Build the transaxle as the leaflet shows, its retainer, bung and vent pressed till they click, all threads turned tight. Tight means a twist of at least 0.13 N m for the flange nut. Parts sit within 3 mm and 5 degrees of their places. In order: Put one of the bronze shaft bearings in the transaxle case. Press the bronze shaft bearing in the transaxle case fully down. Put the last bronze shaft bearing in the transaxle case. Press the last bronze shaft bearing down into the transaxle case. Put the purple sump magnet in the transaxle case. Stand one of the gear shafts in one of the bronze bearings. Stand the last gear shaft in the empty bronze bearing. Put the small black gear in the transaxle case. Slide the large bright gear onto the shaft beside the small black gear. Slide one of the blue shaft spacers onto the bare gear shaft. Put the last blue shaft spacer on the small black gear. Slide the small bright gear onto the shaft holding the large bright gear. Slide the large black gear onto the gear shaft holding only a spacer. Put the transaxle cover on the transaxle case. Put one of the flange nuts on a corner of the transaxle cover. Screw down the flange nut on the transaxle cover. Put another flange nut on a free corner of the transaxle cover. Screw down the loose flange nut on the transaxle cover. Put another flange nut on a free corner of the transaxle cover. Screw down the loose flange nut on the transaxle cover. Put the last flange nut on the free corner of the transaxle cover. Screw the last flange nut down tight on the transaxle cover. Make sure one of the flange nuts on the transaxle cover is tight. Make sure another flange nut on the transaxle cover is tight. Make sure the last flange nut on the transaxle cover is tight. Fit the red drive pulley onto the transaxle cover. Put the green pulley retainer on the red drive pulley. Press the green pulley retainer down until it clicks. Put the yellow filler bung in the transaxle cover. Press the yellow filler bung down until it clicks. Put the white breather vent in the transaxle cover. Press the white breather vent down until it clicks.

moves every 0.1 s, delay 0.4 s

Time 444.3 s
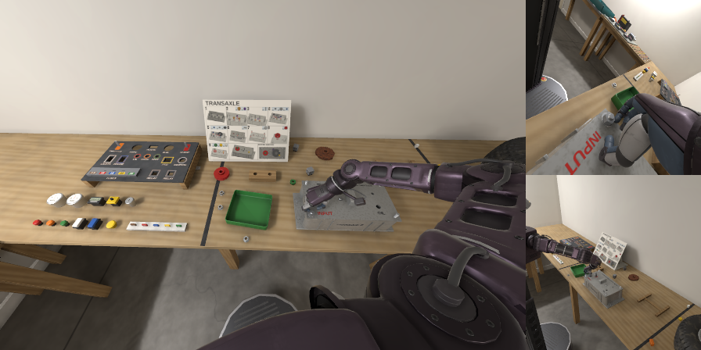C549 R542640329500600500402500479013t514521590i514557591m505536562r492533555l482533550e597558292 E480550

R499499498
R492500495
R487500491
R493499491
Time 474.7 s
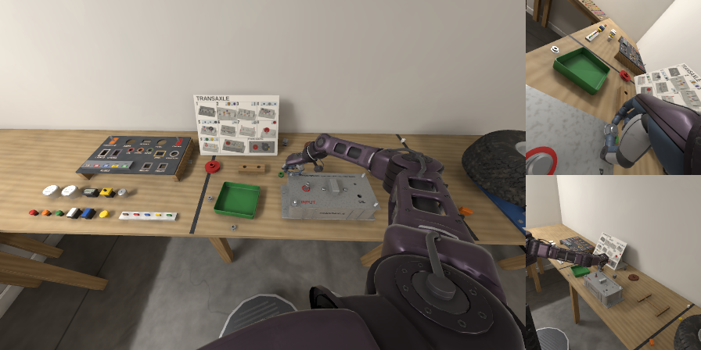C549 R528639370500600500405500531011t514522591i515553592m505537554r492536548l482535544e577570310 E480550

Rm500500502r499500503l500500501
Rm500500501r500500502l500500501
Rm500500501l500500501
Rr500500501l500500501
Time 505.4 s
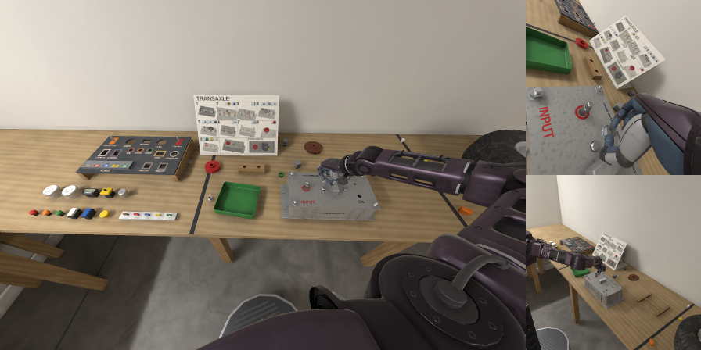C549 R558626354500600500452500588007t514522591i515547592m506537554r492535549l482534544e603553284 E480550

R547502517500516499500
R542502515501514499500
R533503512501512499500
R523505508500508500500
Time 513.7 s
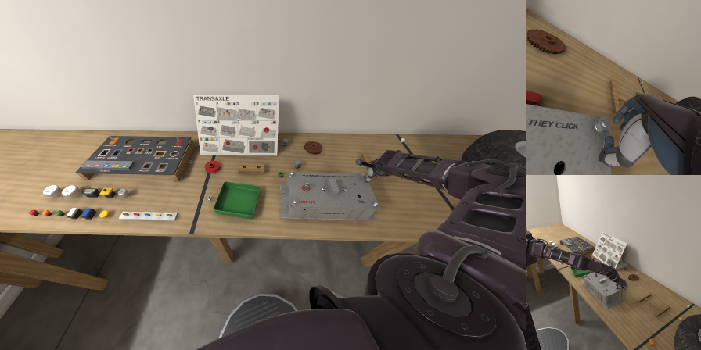C549 R607640368500600500555500584013t514521590i514557592m506537562r492534556l482533550e598558291 E480550

R488499505
R489499508t506501500
R492500511t507502499
R496501511
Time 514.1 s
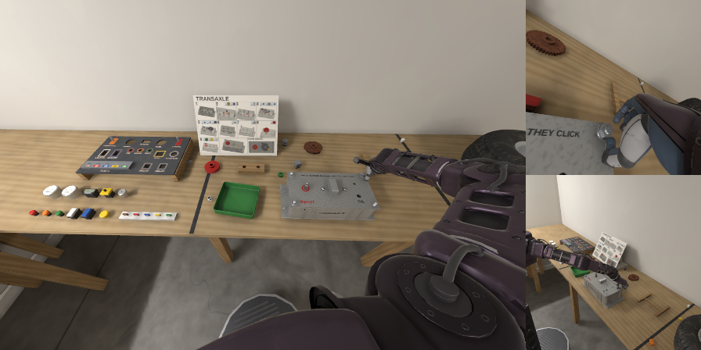C549 R605640369501600500555500584014t511521591i514558592m506537562r492534556l482533550e597559293 E480550

R493500504t503505497
R488499493
R489497483t498501500
R493497480t497499501
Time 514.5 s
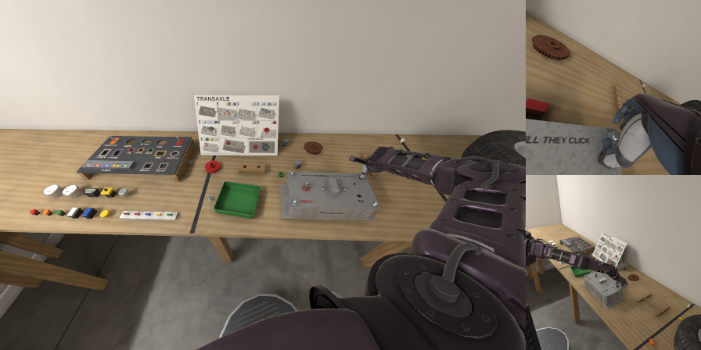C549 R603640372500600500554500584017t516518592i514558592m506537562r492534556l482533550e596560295 E480550

R500498487
R505500497
R509501499i500497499
R509500496
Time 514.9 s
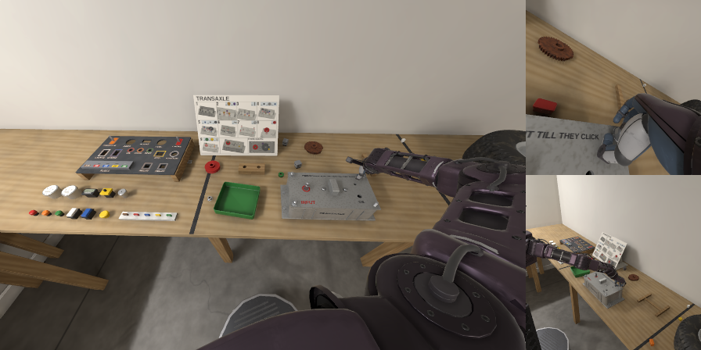C549 R599639368501600500555500584012t516522590i514558592m506537562r492534556l482533550e597559293 E480550

R508500493i500498500
R506500491
R503500490i499497500
R502500490i499496499
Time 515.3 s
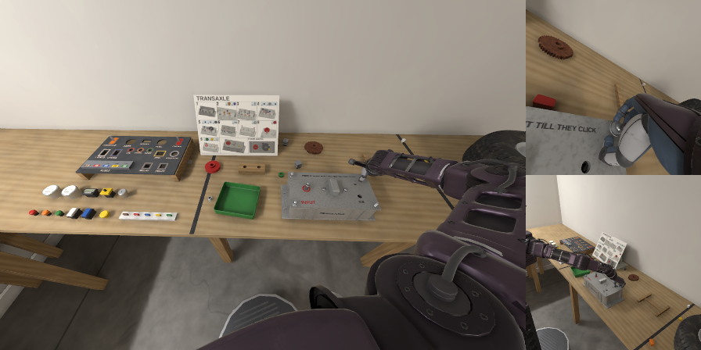C549 R601639367500600500554500584014t514521591i515559592m506537562r492534556l482533550e598559291 E480550

R506501497
R511501506i500496499
R510501515i500499500
R504501518i500501500e489504516
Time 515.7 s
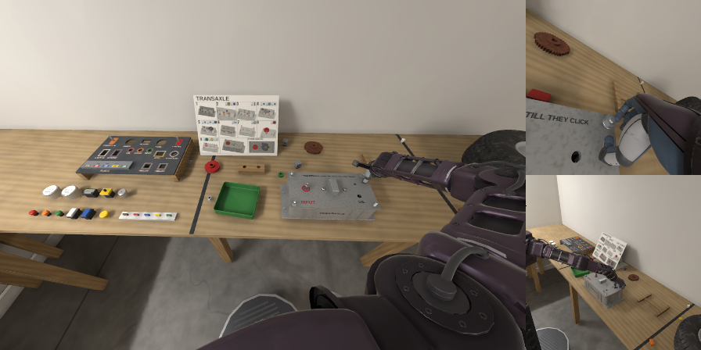C549 R603639364500600500555500584014t514521591i514560592m506537562r492534556l482533550e599558289 E480550

R497500511
R493498503i500502500
R490499500
R488499502
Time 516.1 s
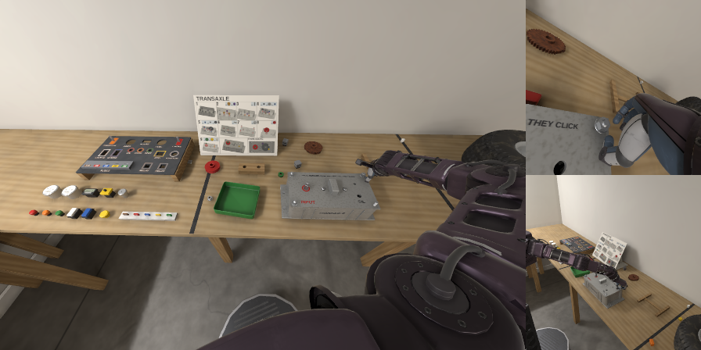C549 R607640368500600500555500584012t514521591i514556591m506537562r492534556l482533550e598559291 E480550

R488499505t505500499
R489499508
R492500511t507501499
R495500512t506503498
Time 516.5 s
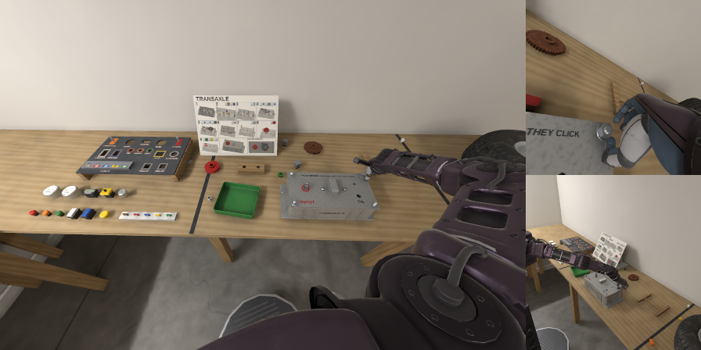C549 R605640369501600500555500584013t511521591i514558591m506537562r492534556l482533550e596559293 E480550

R492501505t504504497
R488499494t501504497
R489497483t498501499
R493497479t497500501
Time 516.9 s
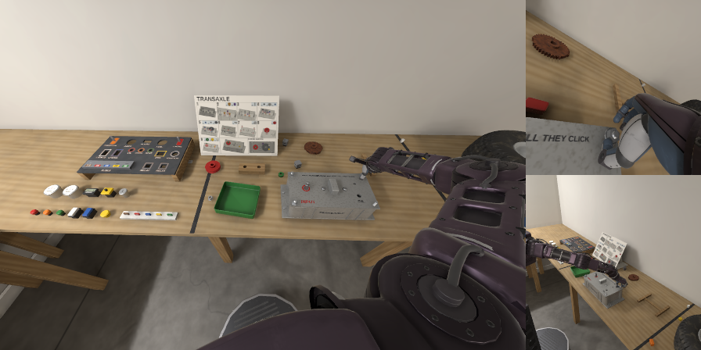C549 R603640372500600500554500584017t515518592i514558591m506537562r492534556l482533550e596560296 E480550

R500498487
R505500497
R509501499i499498500
R511500496
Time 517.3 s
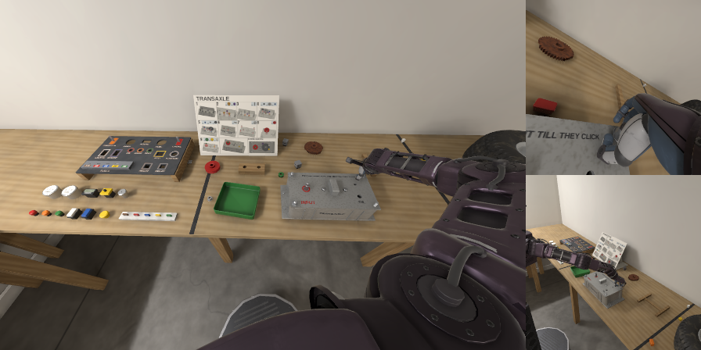C549 R599640368501600500555500584013t516522589i514558591m506537562r492534556l482533550e597559293 E480550

R511500493
R508500490
R503500489
R501500491i500497500
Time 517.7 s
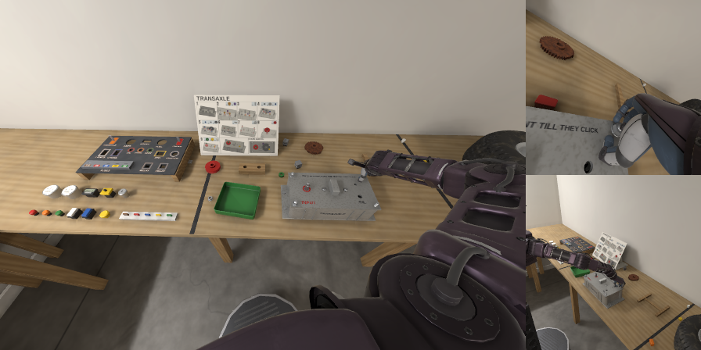C549 R601640367500600500554500584013t514521591i515558591m506537562r492534556l482533550e598558291 E480550

R506501498
R511501506
R509500506
Ri500501500
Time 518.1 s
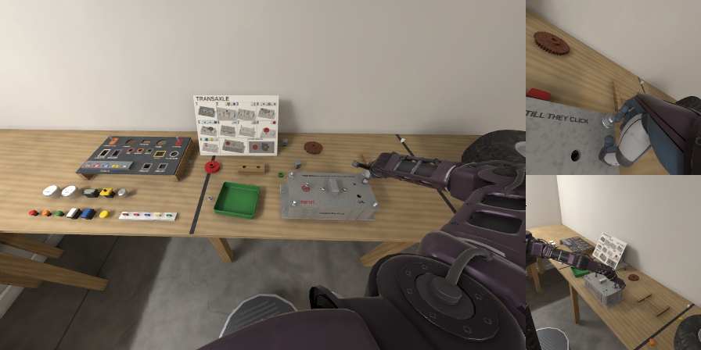C549 R603640364500600500555500584014t514521591i514559592m506537562r492534556l482533550e599557289 E480550

hold
R499499499
R499499501
R500500508
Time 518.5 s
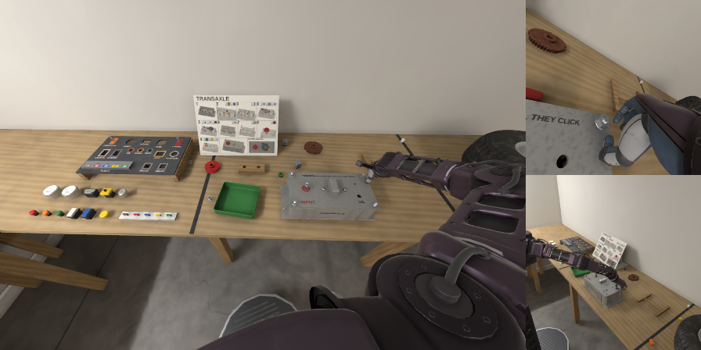C549 R607640366500600500555500584013t514521591i514557592m506537562r492534556l482533550e599558290 E480550

R500500514
R496500510
R492500502
R489500500
